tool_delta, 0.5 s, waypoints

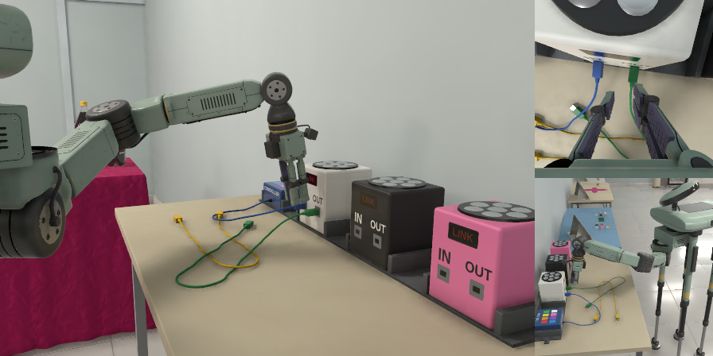R 61 239 1071, 17 98 10, 50 0 -87, 30. Base. Camera 340, 0 18 98, 100 0 0

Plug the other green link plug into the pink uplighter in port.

R429431486512498433500 B500500500
